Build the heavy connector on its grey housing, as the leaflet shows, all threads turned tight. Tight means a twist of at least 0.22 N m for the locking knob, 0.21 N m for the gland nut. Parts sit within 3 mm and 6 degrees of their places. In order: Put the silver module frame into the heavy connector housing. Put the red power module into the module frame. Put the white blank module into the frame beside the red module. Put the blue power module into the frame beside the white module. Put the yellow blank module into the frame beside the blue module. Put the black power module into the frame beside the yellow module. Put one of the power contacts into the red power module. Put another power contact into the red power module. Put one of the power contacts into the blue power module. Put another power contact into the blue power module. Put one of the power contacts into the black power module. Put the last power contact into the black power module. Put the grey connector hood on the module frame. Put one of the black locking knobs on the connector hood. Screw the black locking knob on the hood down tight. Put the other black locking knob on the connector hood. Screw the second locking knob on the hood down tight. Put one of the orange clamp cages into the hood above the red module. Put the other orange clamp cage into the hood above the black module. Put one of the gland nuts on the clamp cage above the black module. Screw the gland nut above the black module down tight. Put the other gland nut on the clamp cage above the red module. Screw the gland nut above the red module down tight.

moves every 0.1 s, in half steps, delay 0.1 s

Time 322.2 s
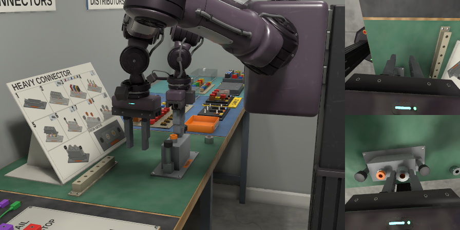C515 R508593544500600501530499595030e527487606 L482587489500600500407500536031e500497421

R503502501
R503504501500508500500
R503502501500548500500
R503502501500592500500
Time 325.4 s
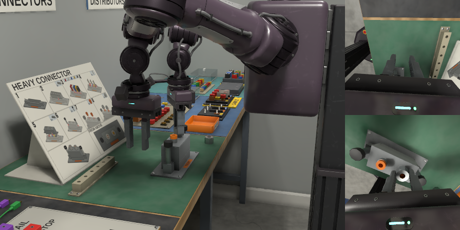C515 R508594544500600501476499597030e524499611 L483587490500600500407500536031e500497421

hold
hold
hold
R503498501500454500500
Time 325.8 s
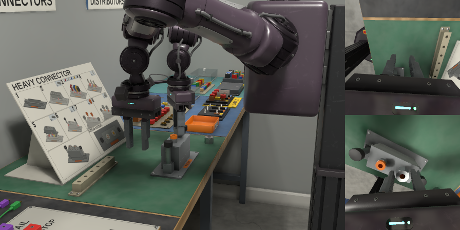C515 R508594544500600501476499597037e524499611 L482587490500600500407500536031e500497421

R503496501500408500500e505480496
R503496501500392500500
R503498501500392500500e505476492
R503500501500390500500
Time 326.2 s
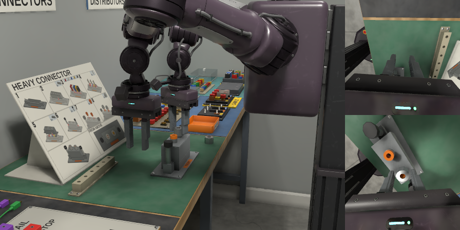C515 R508594545500600500416500554037e525494610 L482587490500600500407500536031e500497421

R503498501500390500500
R503500501500392500500e505480490
R503500501500392500500
R503498501500390500500e506476487
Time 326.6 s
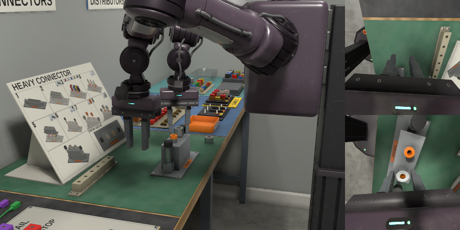C515 R508594545500600500401500484037e526491608 L482587490500600500407500536031e500497421

R503498501500390500500
R503498501500392500500e508476486
R503500501500392500500
R503498501500392500500e508476486
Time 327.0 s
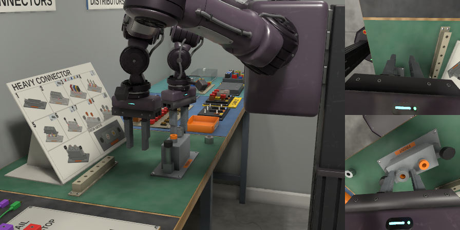C515 R508594544500600500446500416037e528485605 L482587490500600500407500536031e500497421

R503498501500392500500
R503500501500390500500e509476484
R503500501500390500500
R503498501500392500500
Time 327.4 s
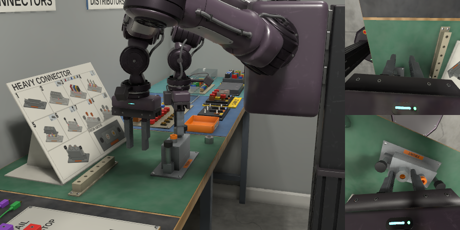C515 R508594544500600501526501403037e529480601 L482587490500600500407500536031e500497421

R503498501500392500500e510476481
R503500501499390498500
R503498501500390500500
R503498501498392501500e511476479
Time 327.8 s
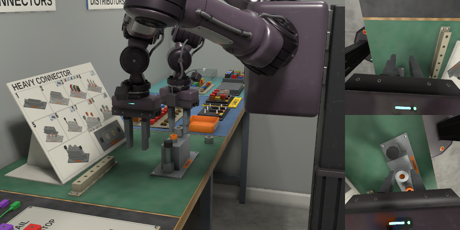C515 R508594544500600501593500464037e532474596 L482587490500600500407500536031e500497421

R503500501500392500500
R503500501500392500500
R503498501500392500500
R501498502500392500500e513480472
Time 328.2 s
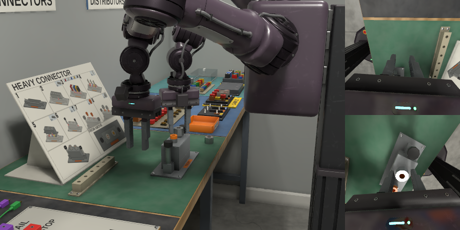C515 R508594544500600500594500535037e534470592 L482587490500600500407500536031e500497421

R501498502500392500500
R503498501500390500500
R504500500500398500463
R503500501500438500500
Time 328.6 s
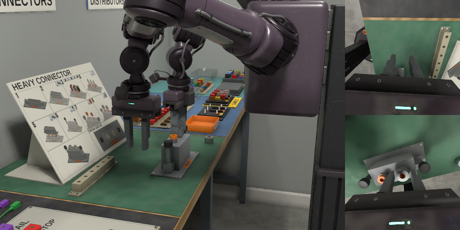C515 R508594544500600500538500592037e537466586 L482587490500600500407500536031e500497421

R503498503500478500500
hold
R503500501
hold
hold
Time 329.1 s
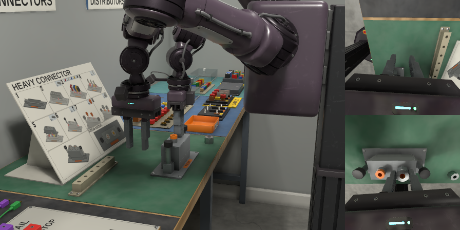C515 R508594544500600500520500598029e538465584 L482587490500600500407500536031e500497422

hold
R503500501500546500500e495506508
R503500501500594500500
R503500501500608500500
R503500501498608501500
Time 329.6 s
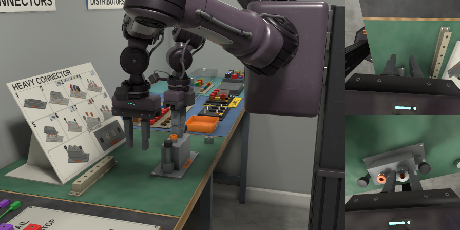C515 R508594544500600500553500585029e537466586 L482587490500600500407500536031e500497421

R503500501498608501500e487520527
R503500501500610500500
R503500501500610500500
R503500501500608500500
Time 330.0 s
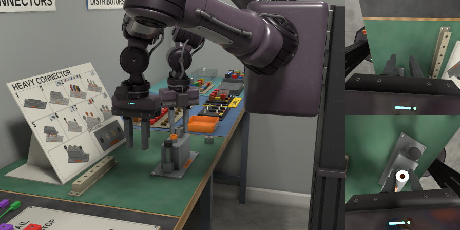C515 R508594544500600500598500518029e534470592 L482587490500600500407500536031e500497421

R503500501500608500500e487522522
R503500501500610500500
R503500501500610500500
R504500500500608500500e490522519
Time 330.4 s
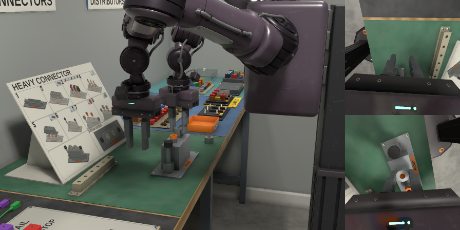C515 R508594544500600500580500440029e531476598 L482587490500600500407500536031e500497421

R504500500500608500500
R504500500500610500500
R504500500500610500500e491524516 L503498501
R504500500500608500500
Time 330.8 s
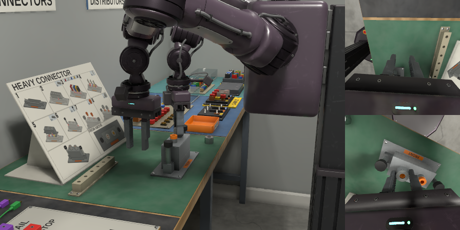C515 R508594544500600500509500400029e529481603 L482587490500600500407500536031e500497421

R504500500500608500500
R504500500500608500500e490524512
R504500500500610500500
R504500500500610500500
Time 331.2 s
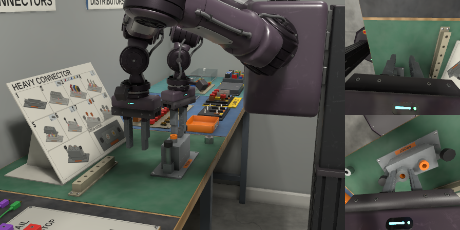C515 R508594545500600500425500433029e527487607 L482587490500600500407500536031e500497421

R504500500500608500500e494524511
R504500500500608500500
R504500500500610500500e495522508
R503500501500610500500
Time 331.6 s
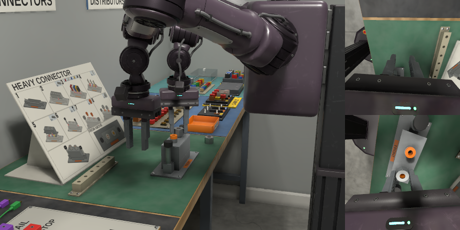C515 R508594545500600500400500500029e526491609 L482587490500600500407500536031e500497421

R503500501500608500500
R503500501500608500500e495520508
R503500501500610500500
R503500501500602500510
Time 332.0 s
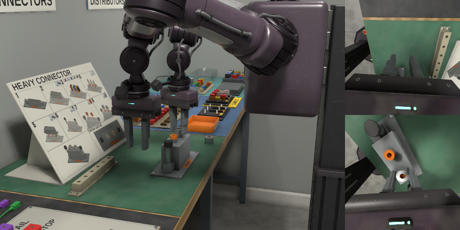C515 R508594545500600500433500574029e525496610 L482587490500600500407500536031e500497421

R503500501500562500508
R503500501500522500500
hold
hold
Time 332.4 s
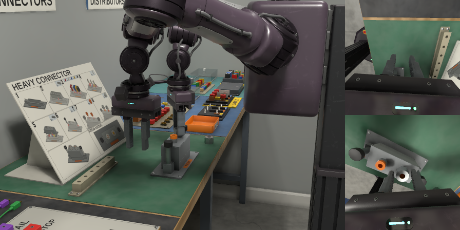C515 R508594545500600500476500597039e524500611 L482587490500600500407500536031e500497421

hold
hold
R503498501
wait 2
R503498501500454500500e503486497
